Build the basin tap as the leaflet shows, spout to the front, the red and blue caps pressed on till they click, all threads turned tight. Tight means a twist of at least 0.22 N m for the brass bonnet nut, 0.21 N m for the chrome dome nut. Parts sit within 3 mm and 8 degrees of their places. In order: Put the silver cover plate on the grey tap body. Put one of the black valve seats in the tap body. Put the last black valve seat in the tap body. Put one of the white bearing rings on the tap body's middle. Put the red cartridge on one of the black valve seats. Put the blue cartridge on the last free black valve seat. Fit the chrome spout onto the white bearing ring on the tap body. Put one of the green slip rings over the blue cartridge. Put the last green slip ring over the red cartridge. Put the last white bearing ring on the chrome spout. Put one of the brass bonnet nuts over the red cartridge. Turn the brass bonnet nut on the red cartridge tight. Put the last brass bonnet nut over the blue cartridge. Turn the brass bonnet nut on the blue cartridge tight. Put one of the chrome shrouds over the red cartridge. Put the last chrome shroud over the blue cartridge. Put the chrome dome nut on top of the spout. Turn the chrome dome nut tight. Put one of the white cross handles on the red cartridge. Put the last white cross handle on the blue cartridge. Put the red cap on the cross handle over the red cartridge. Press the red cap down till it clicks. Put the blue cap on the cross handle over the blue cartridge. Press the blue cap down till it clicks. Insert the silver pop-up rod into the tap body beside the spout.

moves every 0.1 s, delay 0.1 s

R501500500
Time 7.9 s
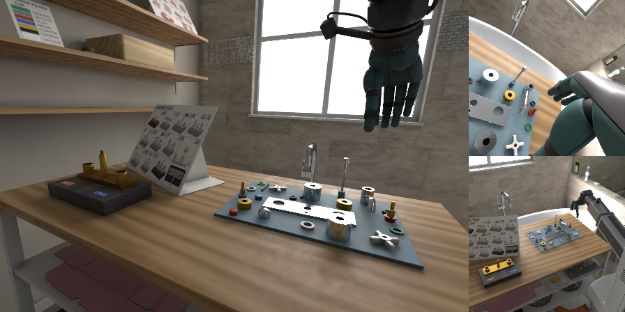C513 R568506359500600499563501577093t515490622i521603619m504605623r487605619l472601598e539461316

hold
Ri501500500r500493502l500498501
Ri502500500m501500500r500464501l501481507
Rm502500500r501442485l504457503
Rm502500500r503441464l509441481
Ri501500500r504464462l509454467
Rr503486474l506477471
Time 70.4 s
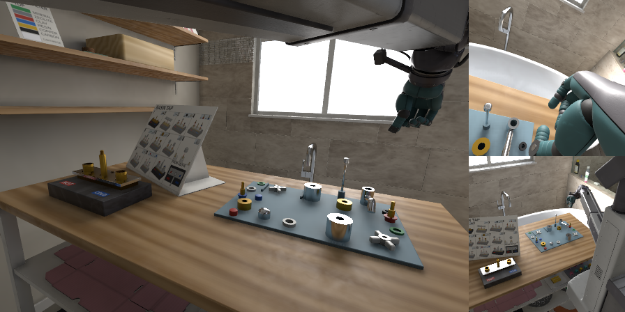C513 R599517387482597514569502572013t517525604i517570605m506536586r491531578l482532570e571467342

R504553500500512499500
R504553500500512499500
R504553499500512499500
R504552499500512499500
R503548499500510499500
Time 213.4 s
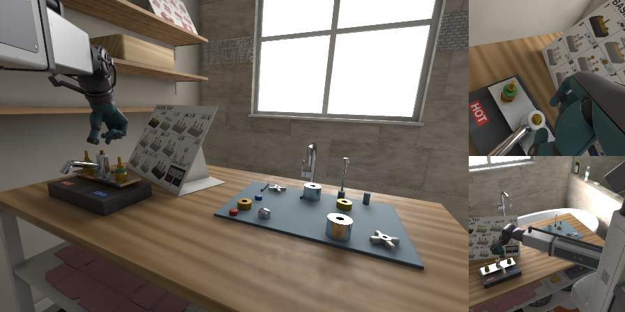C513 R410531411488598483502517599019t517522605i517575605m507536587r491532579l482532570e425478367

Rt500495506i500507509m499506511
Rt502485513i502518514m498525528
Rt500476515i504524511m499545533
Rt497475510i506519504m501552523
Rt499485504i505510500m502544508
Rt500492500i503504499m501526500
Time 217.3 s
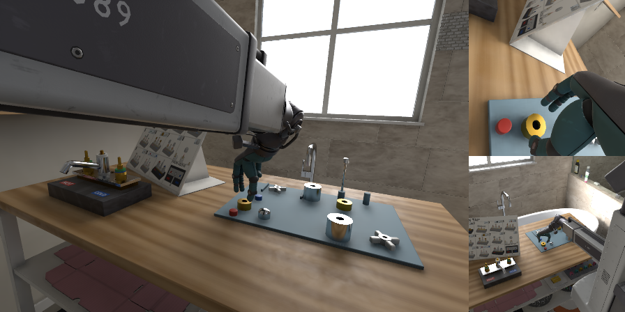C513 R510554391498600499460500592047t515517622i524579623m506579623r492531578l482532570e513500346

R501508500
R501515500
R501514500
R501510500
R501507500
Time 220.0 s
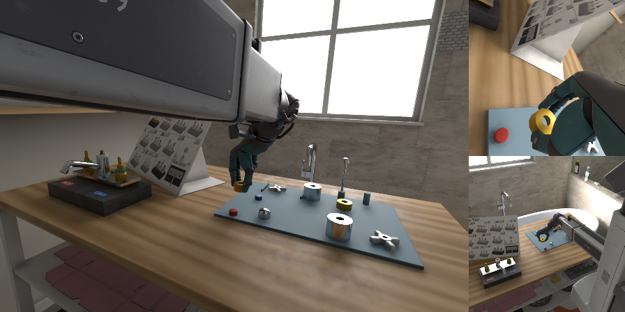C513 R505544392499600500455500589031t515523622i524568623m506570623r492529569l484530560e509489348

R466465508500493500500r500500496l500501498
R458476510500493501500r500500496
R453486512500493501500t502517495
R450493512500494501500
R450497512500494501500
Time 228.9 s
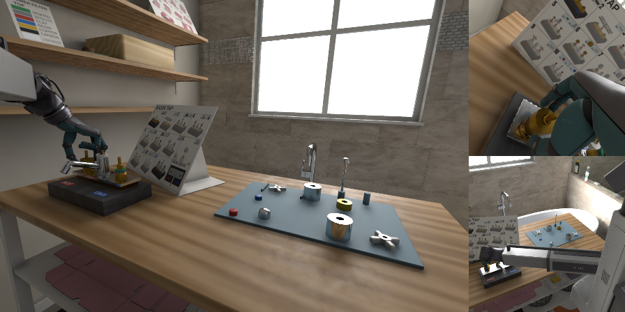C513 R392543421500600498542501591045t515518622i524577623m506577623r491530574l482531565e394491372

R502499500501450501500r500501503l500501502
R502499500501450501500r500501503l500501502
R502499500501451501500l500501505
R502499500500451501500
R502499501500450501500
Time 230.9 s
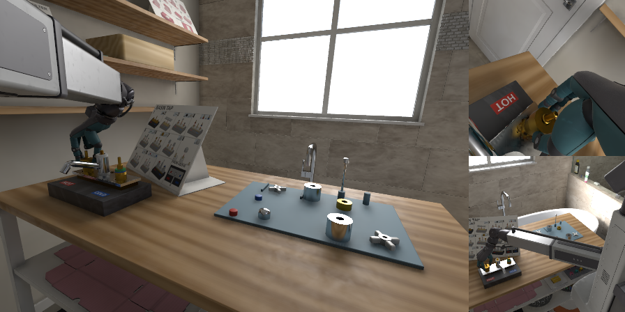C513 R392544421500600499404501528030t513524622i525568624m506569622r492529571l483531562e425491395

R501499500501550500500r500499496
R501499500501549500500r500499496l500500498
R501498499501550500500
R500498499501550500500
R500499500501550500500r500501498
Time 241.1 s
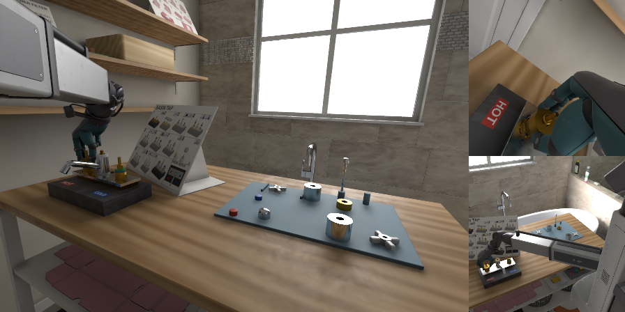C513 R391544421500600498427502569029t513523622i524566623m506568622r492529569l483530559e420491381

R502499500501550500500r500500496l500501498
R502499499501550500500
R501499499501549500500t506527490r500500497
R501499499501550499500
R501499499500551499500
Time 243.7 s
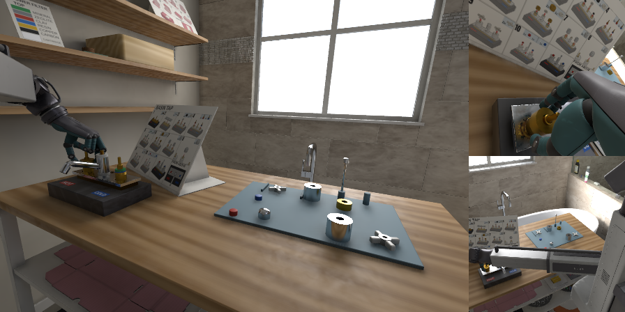C513 R392544421500600499585501553044t514517622i523576623m506577623r492529569l483531560e382491381

R502499500501450500500i500501500r500500505l500501505
R501500500501451500500m500499500r500501503
R501500500500451501500t500501500m500499500r500501503l500500502
R502499500500450501500l500500502
R502499500501450501500r499501503l500501505
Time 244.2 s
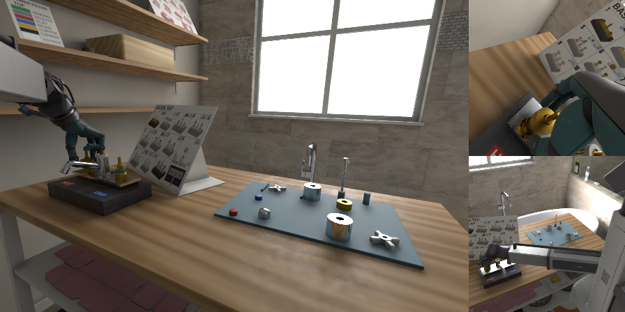C513 R391544421501600498508502600044t515518622i523577623m506577623r492530575l482531566e402491370

R502499500501451501500l500501505
R502499500500451501500r500501502l500501502
R502499501500451501500l500501502
R502499501500451501500t500501500i500498500m500498500
R502499501500450501500t500505500i500495500m500495500l500500501
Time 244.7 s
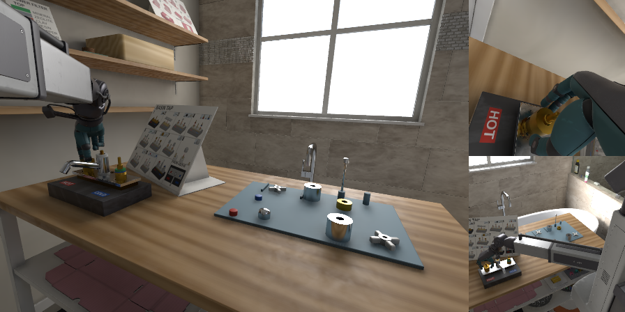C513 R392544421501600499425501566043t515518622i523576623m506576623r492531579l482532570e420491380

R502500501499450501500i500495500m500495500
R501500500499450501500t500504500i500495500m500495500
R502499500499450501500t500499500i500495500m500495500
R502499500498450501500i500495500m500495500
R501500501498454501500t500501500i500498500m500499500
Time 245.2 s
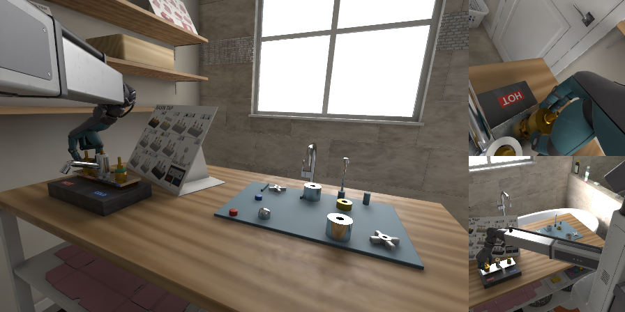C513 R392544420501600500401501489034t515521622i523570623m506570623r492531579l482532570e424491400

R501500501499471500500t501512498i500495499m500495498r500499498l501500499
R502499500499494500500t502522494i499490498m500490496r500499496l501499496
R502499500499520500500t502528490i498485496m500486494
R502499500499539500500t502526491r500499496l501499496
R501499499500547500500t503527490i498484496m499485494r500499496l502500496
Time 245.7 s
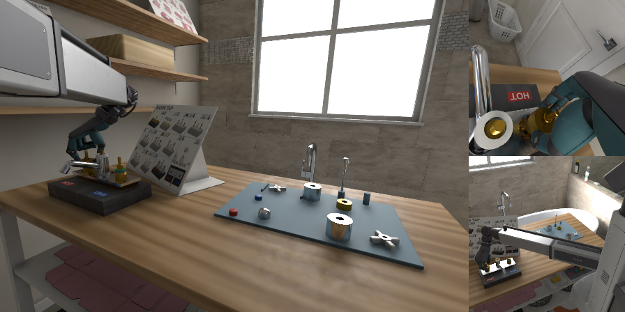C513 R392544421500600499403500476030t515524622i524568623m506568623r492531575l483531566e422492408

R501499500501549500500m499485495r500499496
R501498500501550500500r500499496l501500496
R501498500501550500500r500499496l500499496
R501499500501550501500
R501498500501550501500t505527490r500499496l500500497
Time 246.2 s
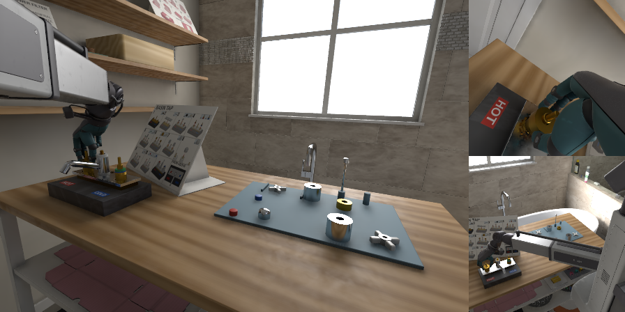C513 R392545421500600499429501570029t514524622i524568623m505568623r492529569l484530560e420492380

R501498499501549500500
R500498500500549500500i497484496r500500496
R500498500500549500500
R500498500501550499500
R500499500501550499500r500500497
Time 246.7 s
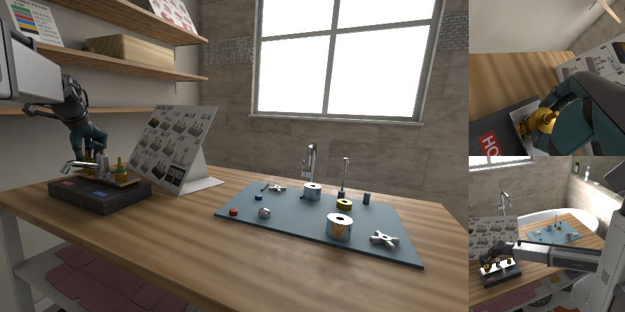C513 R392545421499600499504501600029t515524622i524568623m505568623r492528566l483531557e407491370

R500499500500550499500
R500498501500550499500
R500499501500550499500
R500499501500550500500
R501499501500550500500
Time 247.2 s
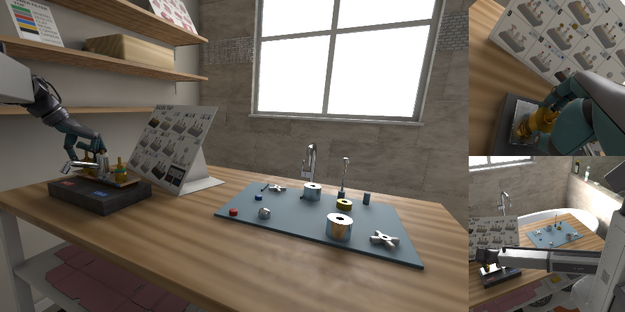C513 R392545421500600500583500556029t515524622i524568623m505568623r492528565l483531557e385492377

R501499501499550500500
R501499501499547500500
R501499501499529499500
R501498501499511499500
hold
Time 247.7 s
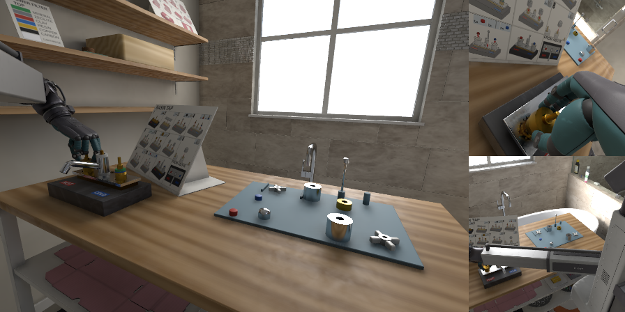C513 R392544421501600500599499487029t514524622i524568623m505568623r492528565l483531557e375492398

hold
R501499501500499501500t504520494i498488498m501489496
Rt501507499i499496500m500496499r500500499
R501499501500499500500t500499500i500500499m499500500r500500501l499500500
R501499501500495500500i500500499m500501500r499500500l500500499
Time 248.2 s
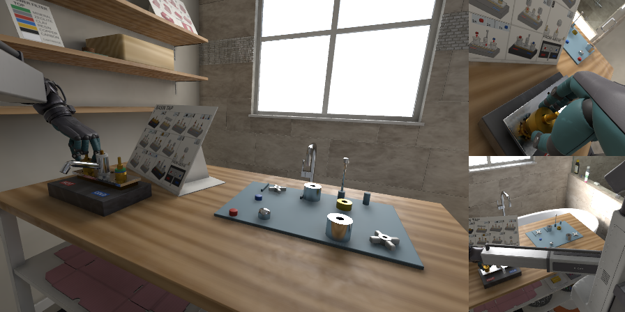C513 R392544421500600500599500488031t514523622i524569623m505569623r492528565l483531557e376492397

R501499501500477500500i500501500r500500499l501500500
R500499501500458500500t500500499i500501500m500501499r500500499l501500500
R500499499500449500500t500498499i500503500m500502499
R501500499500447500500t500494500i500506500m500507500r500500503l500500502
R501500500500447500500t500496500m501507499l500500509
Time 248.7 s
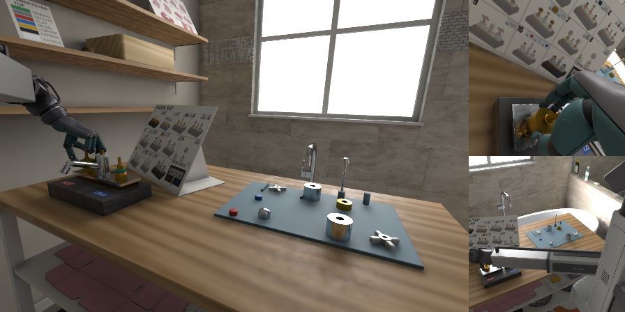C513 R392544421500600499582500557039t514520621i524573623m505574623r492528566l483531557e383492380

R501499500501447501500m501504500r499502507l500500507
R501499499501447501500t500501500m501500500r499501506l499501509
R502499499501447501500r500501505
R502499500501448501500r500501503l500501505
R502499500500448501500t500502500i500498500m500498500r500502504l500501504
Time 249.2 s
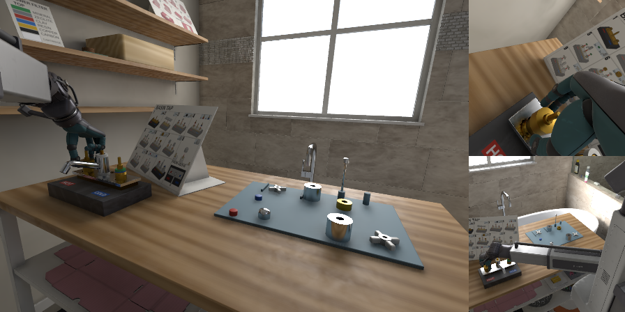C513 R391544421501600499497501600043t515518622i524576623m506577623r492530575l482531568e405491370

R502499500500448501500t500504500i500495500m500495500l500501503
R502499501500447501500t500504500i500495500m500495500
R502499501500447502500t500504500i500494500m500495500
R502500501499447502500t500503500i500494500m500495500
R502500501499447501500t500498500i500494500m500495500
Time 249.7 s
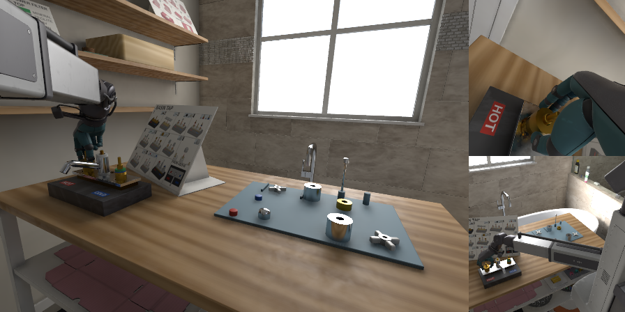C513 R392544421501600499420501561034t515522622i524570623m506571623r492531578l482532570e420491380

R501499500499451501500t501506499i499496499m500496499r500500499
R502499500499469502500t502522494i498490498m500491497r500499496l501500497
R502499500499493501500t503534487i498483496m500486494l502499496
R501499500499519500500t503536485i498481495m499484493r500499496
R501499500500538500500t503536484i497478494m499481492r500499496l502499496
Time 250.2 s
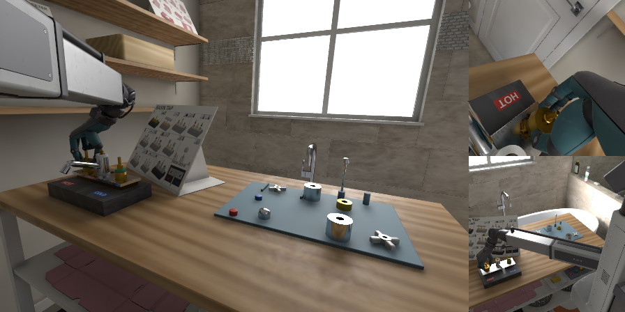C513 R392544421501600499401501515029t516524622i525568623m506569623r492531575l483531567e425492397

R501499500500545500500r500499496l501499496
R501499500500547500500t504536484r500499496l501499496
R501499501501547500500r500499496l501500496
R501499500501547500500r500499496l501500497
R501499500501547500500t507536484r500499496l501500497
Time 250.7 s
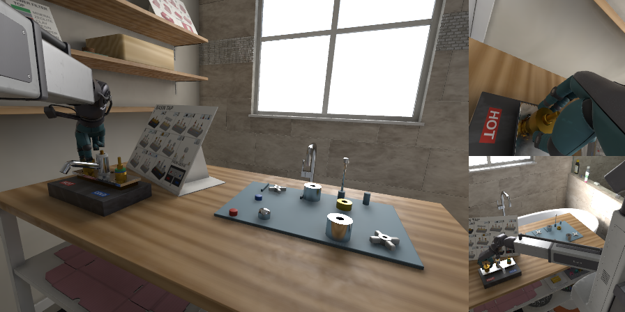C513 R392545421500600498454501589028t512525622i525567623m505569623r492529569l484530560e415492374

R501499501501547500500r500499496l500500498
R501499501500547500500
R502499500500547499500r500500497l500501499
R502499500500548499500
R502499500500545499500
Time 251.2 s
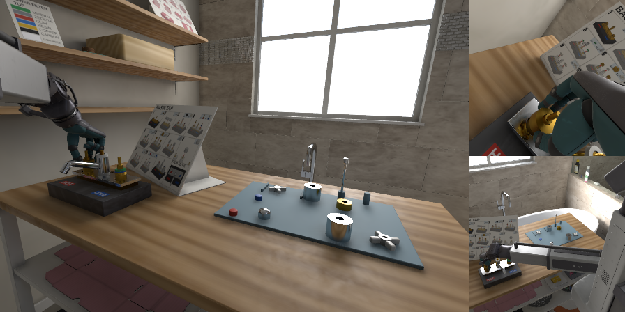C513 R392545421499600500539501592028t511525621i525567623m506569623r492528565l483531557e395492371

R502498500500528499500t510536484m500480492r499501498
R502498500500511499500
Rt514536484
hold
Rt515536483m498479491r500500498
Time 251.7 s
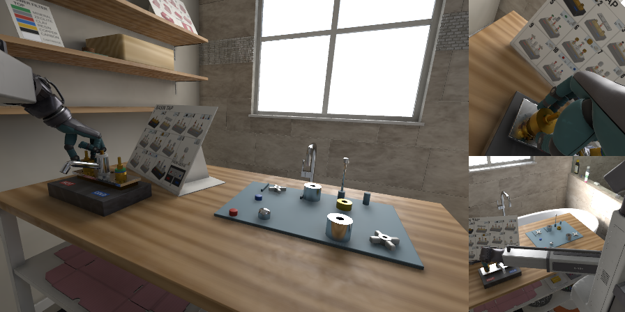C513 R392545421500600501560500580028t509525621i526566623m507570623r492529564l483531557e389492373

R502499500499501500500
R502499500499504500500
R503499500500515500500t516537483i495479493
R503499500500526500500
R502499500499530500500
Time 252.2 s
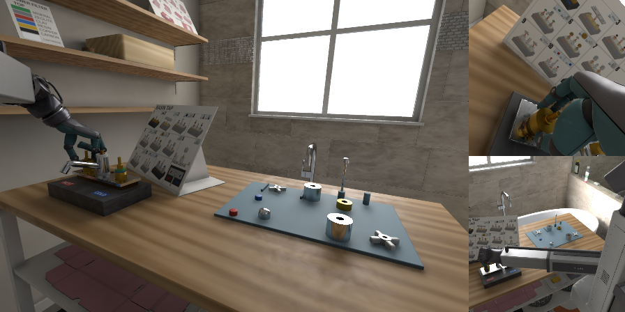C513 R392545421500600500575500566028t510525621i526567623m505569623r492529564l483531557e385492377

R502499500499529500500
R500499501500519500500t517537482i495477493m501482493
hold
Rt520537482m500484493
hold
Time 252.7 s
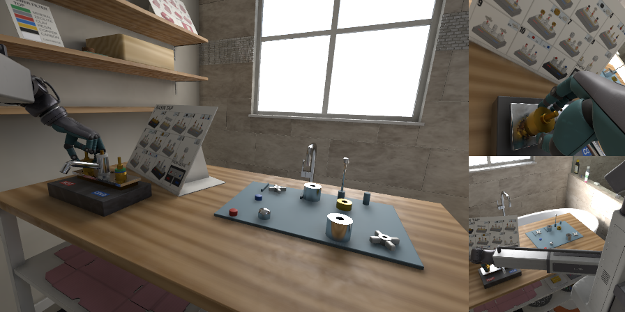C513 R392544421501600500590499544027t508525621i525568623m505567622r492529564l483531557e381492382

Rt521538481i495476492
hold
R500499502500505501500
R500499502500515501500
R499499503500524500500
R498500504499527500500t510535484i499478494m500485493
R499500505499527501500
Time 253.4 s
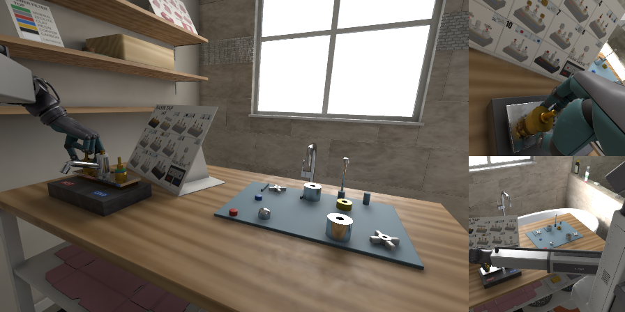C513 R393544420501600500598499521027t512525622i523569623m505565622r492529564l483531557e377492389

R500500503500517501500
R500499502500506500500i496480494m501483493
R500499502
Rt515534485i495480494m500482492
Rt512527490i496485496m499486494r500500499
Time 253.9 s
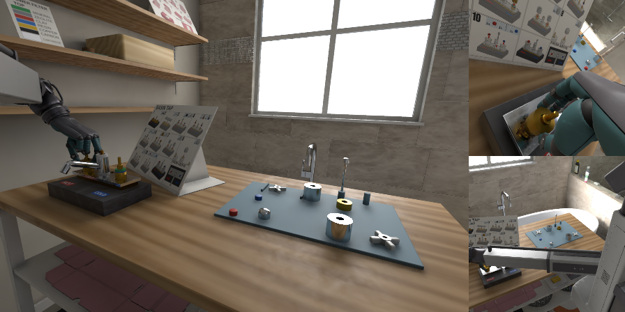C513 R392544420502600500600498501026t505526621i526567623m506566622r492529564l483531557e376492394

Rt504510498i499495499m499495498
R500499502500498501500t500499500i501500500m500501500r499500500l499500500
Ri500501500r499500500l499500500
R500500502499495501500t501500500i500501500m501500500r500500499l501500500
R500500502499478501500t501500500i500501500m501500500r501500500l501500500
R500500501500460501500t501498500i500503500m500502500
R500500499500453500500t504494500i499506500m500505499r500500503l500500502
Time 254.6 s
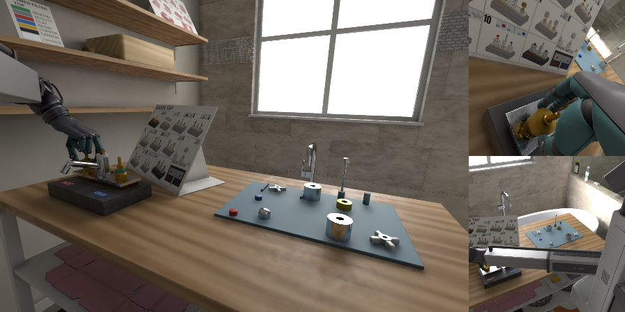C513 R392544421500600499597500523032t505523621i526569623m507570623r492529564l483531556e379492386

R500500500500451500500t508492500i498507500m500509499l500500508
R501499500500451501500t508496501m500508500r499501509l500501510
R501499500501451501500t507501501i498495500m500499501r499503511l500502512
R501499500501451501500t503501501i499493500
R501500499501450501500t501503500i500493500m500495500
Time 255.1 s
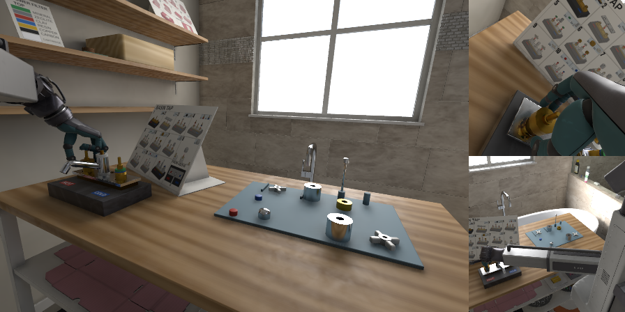C513 R392544421500600499550501587044t514517622i524575623m506578623r492530574l482532566e392491373

R502499500501451501500t500504500i500493500m500494500r500500501
R502499500500452501500t500504500i500497500m500494500
R502499500500451501500t500504500m500495500
R502499500501454501500t500505500m500500499
R502499501501472501500t501506499i499491499m500495499
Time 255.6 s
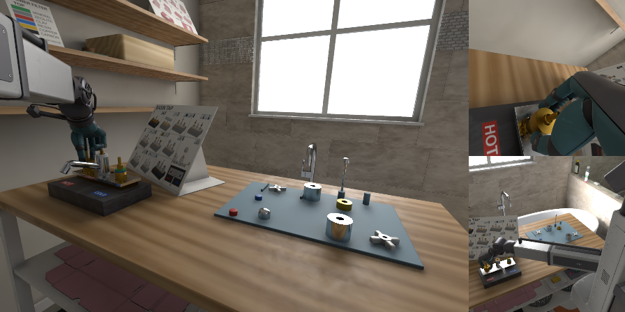C513 R391545421501600499461502592034t515522622i524570624m506571624r492532579l482532571e413491373

R502499501500494501500t502519494i498483497m499488496r500499496l501499497
R502499500499517501500t503532487i497478494m499482493l501499496
R502499500500534501500t503537484i496477494m499481492r500499496l502499496
R502499500501541501500t505536484r500499496l502499496
R502499500501543500500t509535484r500499496l501499496
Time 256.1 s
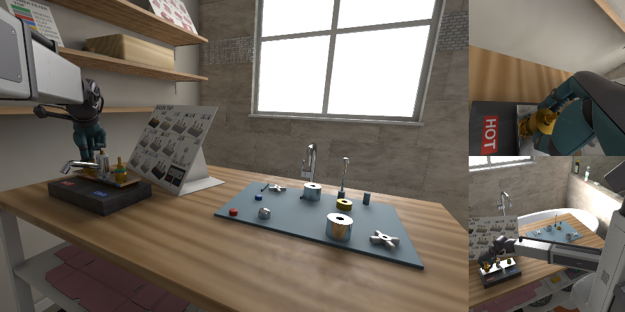C513 R391545421500600499470501595028t509524621i525565623m506569623r492531575l483531566e410492371

R504499501500544500500t515535485i496480494m500480492r500499496l501499496
R505499501500544500500t520534485m499478491r500499496l501499496
R506499500500545499500t523535485r500499496l501500497
R508499500499543499500i496484495m498476490r500499496
R510498498499527499500t502529486i496485494m499478491r500499496l500501498
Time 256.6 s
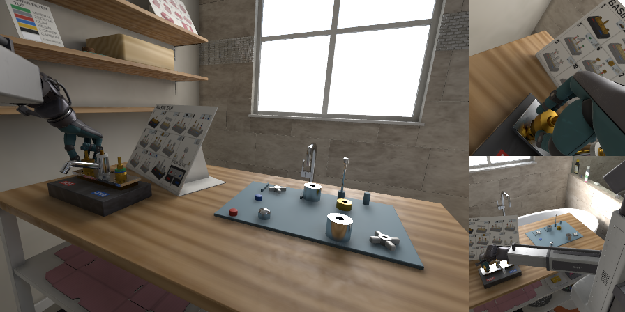C513 R389545422499600500540500592021t517530621i524559622m507572623r492529570l484530560e394492371

R510498495499511499500t495516493i497484493m498474490r500499496
Ri497483493m498477491r500500496l500501499
Rt493515493i495483493m498476491l500500499
R504500494t494513494i493486494m497481493
R506500493499500499500t497504498i499494498m495493498r500499500
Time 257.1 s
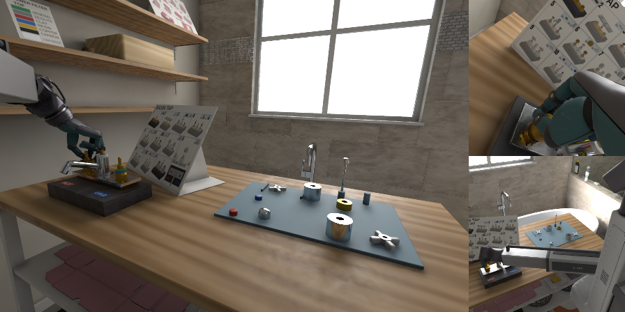C513 R391544423500600501560500580000t528548615i524555621m512565623r492528565l483531557e389491374

R508501491t500499499i503498499m497501499r500500501l500500501
R506501492499499500500i501498500m498501499r500500501
R505500494499495500500t496497501
R504500495499479500500t496496502i498496499m499499499
R503500496499461500500t483487509i494489497m498498499r499503512l499502513
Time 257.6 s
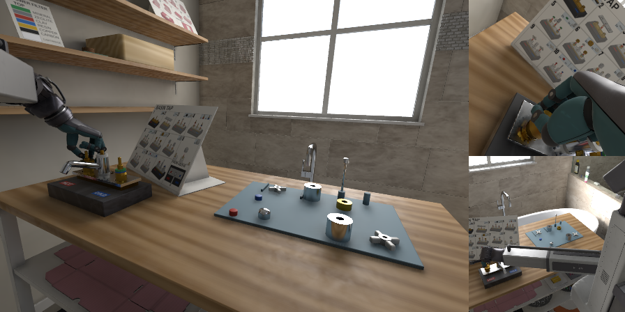C513 R392544421500600500557499582000t534550612i529560622m508569624r492528566l483531557e391492373

R502500495499452500500t480488510
R503501495500450500500i495491497r499503508
R505503495500450500500i496494499m500499500
R507504496499451500500t484488508i497496499m500499500
R508503498499451500500t485487508i498502500
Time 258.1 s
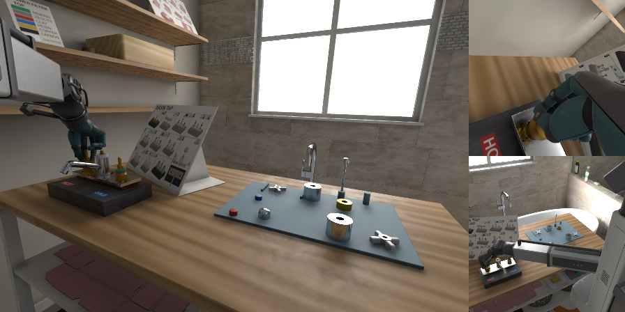C513 R391544421500600500478500598000t530554614i526561623m506569623r491531578l482532570e409491370

R508502498500454500500t485487509
R508502498500471501500
R508502499500492501500t487486507i499491499m500495499
R508503500500510500500t490497501i498482496m499488496r500499496l501499498
R507503500500523499500t492508494i497475493m499482492l501499496
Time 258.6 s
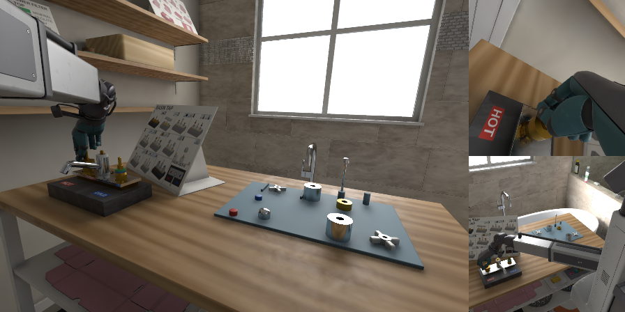C513 R391544420499600499427500568000t528561613i524569624m506568623r491532578l482532570e420491379

R508502500500528500500t492511492i496475493m499481492r500499496l502499496
R508502500500527500500i496476493r500499496l502500496
R508502500500517499500r500499496l502500496
R507502499500507499500r500499496l501499496
Rr500499496l500499496
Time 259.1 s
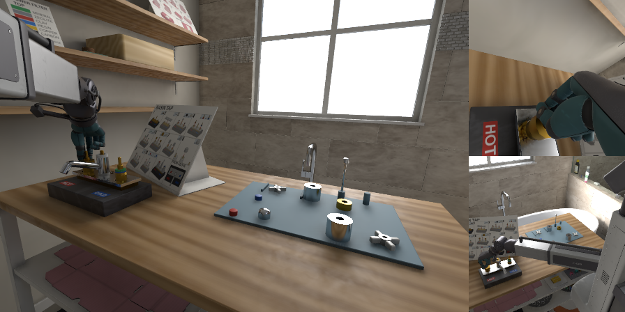C513 R391544421499600500460500592000t529559613i522565623m507567623r491530573l484531563e414491372

Rt492513491r500499496l500499496
Rt494512492l500500498
Rt491501498i499486496m499488494r500500501l500500502
Rt490477507i501502499m499501498r500502505l500500505
Rt488462509i501513500m499510500r500502506l499501510
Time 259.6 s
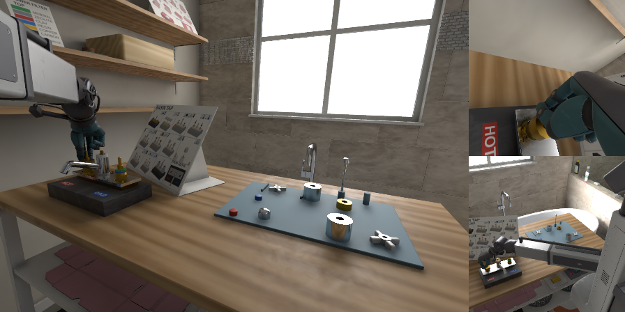C513 R391544421499600500461500592000t529558612i523565623m507567622r492529571l483530561e413491372

Rt487456510m500512501r500502505
Rt485448511
Rt481442510m500504500r500500502l500502504
Rt478441507l500501502
R508506499t477451503m500499500l500501502
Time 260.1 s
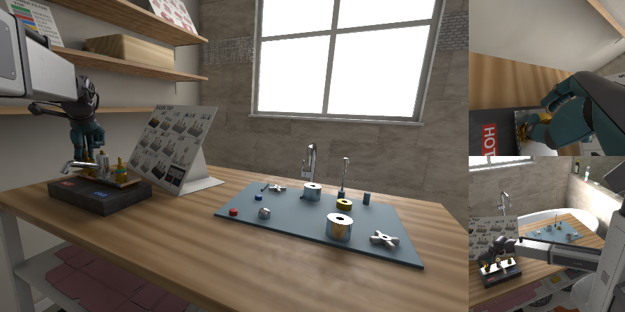C513 R392544420500600500462500593056t517508621i524578623m506579623r492531578l482532570e414491372

Rt494500500
Rt503516503
Rt505518503
Rt504513500
hold
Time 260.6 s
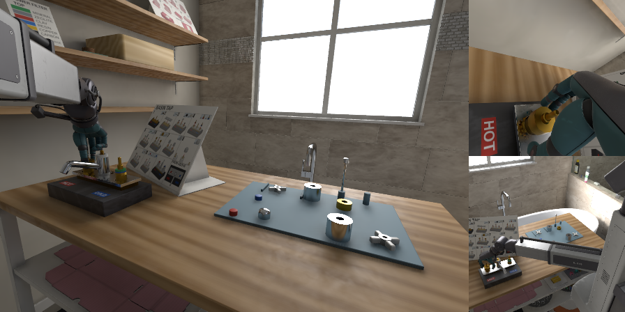C513 R392544420500600500462500592051t514512623i524578623m506578623r492531578l482532570e414492372

hold
Rt500501500
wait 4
Rt500502500i500497500m500497500
Rt500504500i500496500
Rt501518496i499489499m500490498r500499497l501500498
Rt500501500i500499500m500499500r499500500l500500501
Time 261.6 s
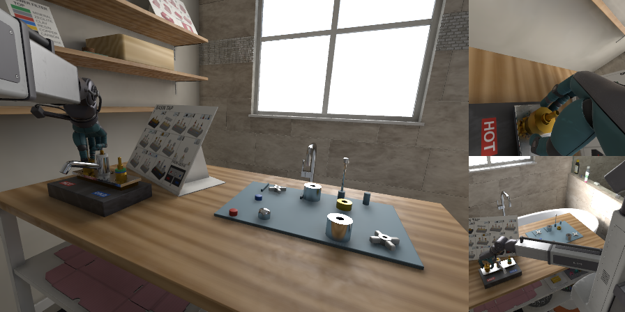C513 R392544420500600500462500592035t515523621i523572623m506573623r492531578l482532570e414492372

Ri500499500m500499500
Rt501509498i500494499m500496499r500500499l500500501
Rt503527491i499485497m499486496r501499496l501500497
Rt504536485i498480495m499482493l502499496
R501499500500505500500r500499496l502500496
R501499501500514500500t504536484i497479494m500482493r500499496l502500496
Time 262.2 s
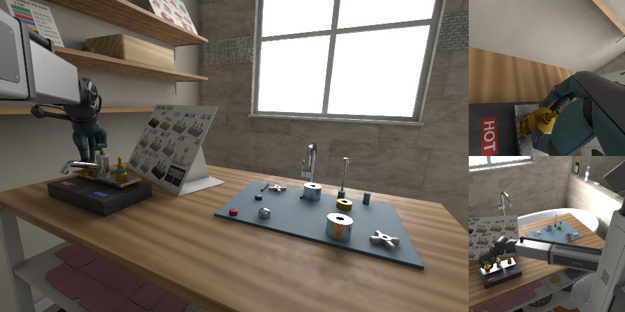C513 R392544420500600500463500593029t515525621i524569623m506569622r492530575l482531567e413492371

R501499501500521500500t506537483r500499496l502500496
R501499501500523500500t508541480i497478494m499480492r500499496l501499496
R501499501500518500500t511541479r500499496l501499496
R502499501500509500500t514541479m499479491r500499496l500499496
Rm499479491r500499496l500500497
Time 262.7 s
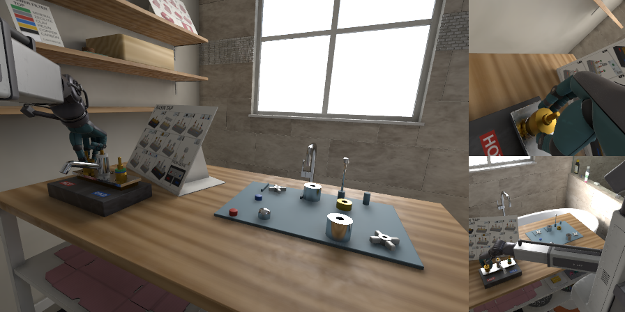C513 R392544420500600500493500600028t508525621i525567623m506569622r492529570l484530561e407492369

Rt516541479r500499496
hold
R502500500500501500500t517545474i495476492m499477489r500500497l500501499
R501500500500502500500t517546473i495475491m500477489
R500499500500509500500i495473490m501479490
